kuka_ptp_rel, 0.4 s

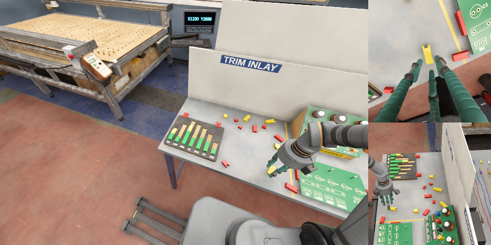R joints 70 -79 14 128 -12 44 166, 386 -110 41, 1 -1 -100, 20 -98 1, 40. Torso joints 704. Base. Camera 12 196 680, 60 23 -77, 35 -94 0

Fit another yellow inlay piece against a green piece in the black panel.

PTP_REL {A1 -0.28, A2 0.10, A3 2.82, A4 0.32, A5 0.65, A6 -3.11, A7 1.80}
